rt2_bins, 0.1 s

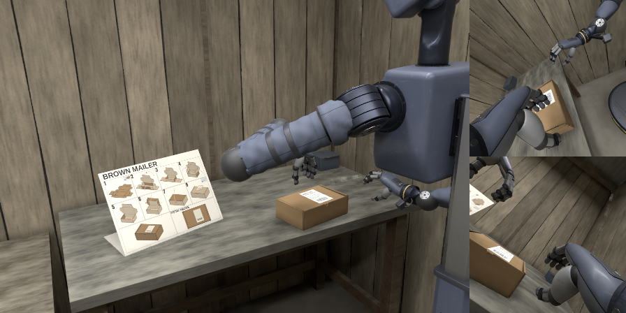R 386 -189 927, 82 5 -57, 57 4 82, 50, tips 15 14 124, 21 79 125, 4 79 126, -13 80 122, -28 82 110. L 446 85 1017, 1 -1 -100, -17 99 -1, 61, tips 15 -9 124, 22 -85 125, 4 -85 125, -13 -85 122, -27 -87 109. Base. Camera -602 952 1522, 83 -47 -30, -50 -86 -4

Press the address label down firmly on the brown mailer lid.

1 128 128 128 128 128 128 124 128 128 128 128 128 128 128 128 128 128 128 128 128 128 128 128 128 128 128 128 128 94 128 128 128 128 128 128 128 128 128 128 128 128 128 128 128 128 128 128
